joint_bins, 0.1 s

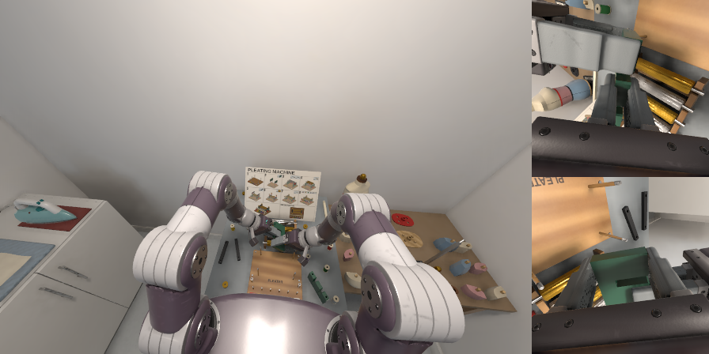R joints -3 17 69 82 85 45 -79, 375 -17 174, 6 71 -70, -5 71 71, 63. L joints -5 28 51 84 82 45 -72, 419 2 187, 4 -71 -71, 5 71 -70, 15. Torso joints 838. Base. Camera 25 8 919, 72 7 -69, 10 -100 0

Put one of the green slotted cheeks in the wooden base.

128 128 128 128 128 128 128 214 128 128 128 128 128 128 128 18 128 128 128 128
